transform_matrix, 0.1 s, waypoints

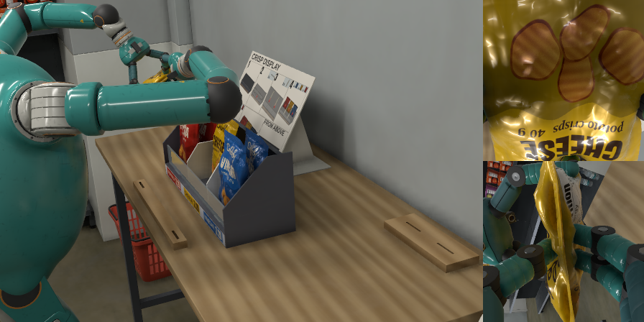R 467 70 245, 13 94 -33, 31 -35 -88, 5, tips 0 -11 144, 12 10 145, -12 11 145. L 472 134 209, 39 -43 -81, 90 1 43, 98, tips 0 61 145, 12 -54 146, -12 -55 146. Base. Camera -401 -1499 672, 53 76 -36, 80 -59 -7
right matrix: 0.941 0.314 0.125 0.467 -0.007 -0.351 0.936 0.070 0.338 -0.882 -0.328 0.245; gripper: 0.005; thumb: 0.000 -0.011 0.144; index: 0.012 0.010 0.145; middle: -0.012 0.011 0.145
left matrix: 0.178 0.905 0.388 0.472 0.902 0.008 -0.431 0.134 -0.393 0.426 -0.815 0.209; gripper: 0.098; thumb: 0.000 0.061 0.145; index: 0.012 -0.054 0.146; middle: -0.012 -0.055 0.146
base: 0.000 0.000 0.000

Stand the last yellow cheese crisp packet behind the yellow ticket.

right matrix: 0.941 0.315 0.126 0.465 -0.008 -0.350 0.937 0.068 0.339 -0.882 -0.327 0.247; gripper: 0.000; thumb: 0.000 -0.001 0.139; index: 0.012 0.004 0.143; middle: -0.012 0.003 0.143
left matrix: 0.190 0.902 0.388 0.456 0.902 -0.004 -0.431 0.146 -0.388 0.432 -0.814 0.239; gripper: 0.126; thumb: 0.000 0.085 0.140; index: 0.012 -0.081 0.141; middle: -0.012 -0.081 0.141
